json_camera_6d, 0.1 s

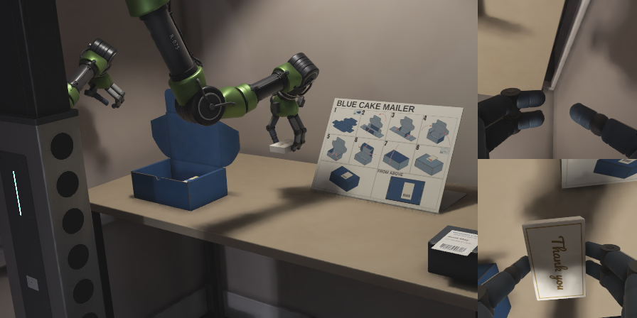R 141 -45 1916, 7 96 27, 74 13 -66, 53, tips 0 -35 145, 12 35 146, -12 35 146. L -437 -185 2218, 26 71 66, -88 -12 47, 24, tips 0 21 129, 12 -20 130, -12 -20 130. Base. Camera 1423, -7 -96 -26
{"right": {"position": [0.141, -0.045, 1.916], "rotation": [0.666, -0.246, 0.704, 0.742, 0.127, -0.658], "gripper": 0.053, "thumb": [0.000, -0.035, 0.145], "index": [0.012, 0.035, 0.146], "middle": [-0.012, 0.035, 0.146]}, "left": {"position": [-0.437, -0.185, 2.218], "rotation": [-0.408, 0.696, -0.591, -0.876, -0.116, 0.469], "gripper": 0.024, "thumb": [0.000, 0.021, 0.129], "index": [0.012, -0.020, 0.130], "middle": [-0.012, -0.020, 0.130]}, "base": [0.000, 0.000, 0.000]}

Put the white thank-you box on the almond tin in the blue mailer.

{"right": {"position": [0.139, -0.073, 1.908], "rotation": [0.666, -0.246, 0.704, 0.742, 0.127, -0.658], "gripper": 0.038, "thumb": [0.000, -0.027, 0.143], "index": [0.012, 0.028, 0.145], "middle": [-0.012, 0.029, 0.145]}, "left": {"position": [-0.438, -0.212, 2.210], "rotation": [-0.409, 0.695, -0.591, -0.876, -0.116, 0.469], "gripper": 0.023, "thumb": [0.000, 0.020, 0.129], "index": [0.012, -0.020, 0.130], "middle": [-0.012, -0.020, 0.131]}, "base": [0.000, 0.000, 0.000]}
